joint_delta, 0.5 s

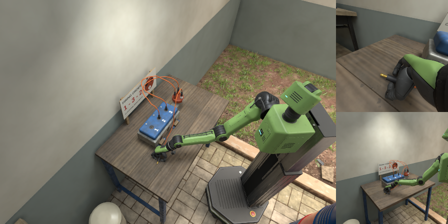R joints 33 -3 53 -43 32, 691 -95 -4, 16 37 -92, 92 -39 0, 15, tips 18 26 106, 17 68 108, 7 44 74, -10 40 66. Torso joints 745. Base. Camera 693 577 1389, -6 -62 -78, -100 8 1

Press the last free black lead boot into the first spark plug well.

R501500496502500490t500506500i501490500m500500500r500500500 B500500500
